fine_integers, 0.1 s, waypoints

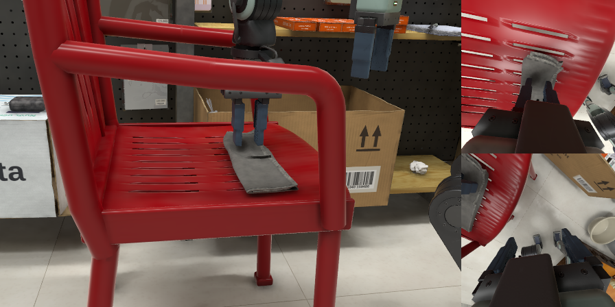R 362 32 542, 0 0 -100, 0 -100 0, 94. L 502 202 423, 0 0 -100, -71 -70 0, 26. Camera 123 821 660, 52 -78 -35, -82 -57 4
36204,3216,54211,-31413,-6,-5,9400,50240,20186,42301,28987,-12103,-77,2636

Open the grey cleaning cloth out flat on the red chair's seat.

36205,3218,54212,-31409,4,-4,9400,50737,19816,41145,29062,-11960,84,2636
